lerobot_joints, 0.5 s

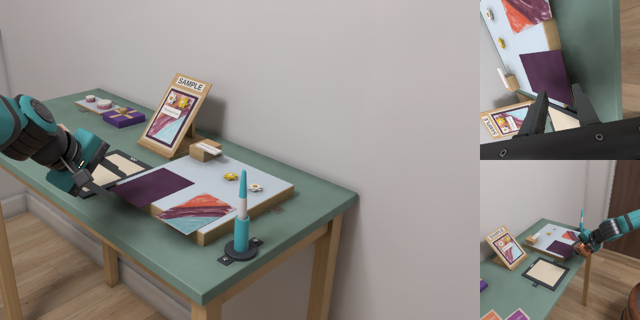R joints -37 -9 125 -44 30 -27, 590 300 42, 70 8 -71, -70 -8 -71, 35. Camera 200 -511 514, 60 68 -43, 76 -65 4
{"j1.pos": -37.0, "j2.pos": -8.8, "j3.pos": 125.2, "j4.pos": -44.3, "j5.pos": 30.5, "j6.pos": -27.3, "grip.pos": 31}

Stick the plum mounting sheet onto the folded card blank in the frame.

{"j1.pos": -34.8, "j2.pos": -4.6, "j3.pos": 124.5, "j4.pos": -47.6, "j5.pos": 26.6, "j6.pos": -24.8, "grip.pos": 31}
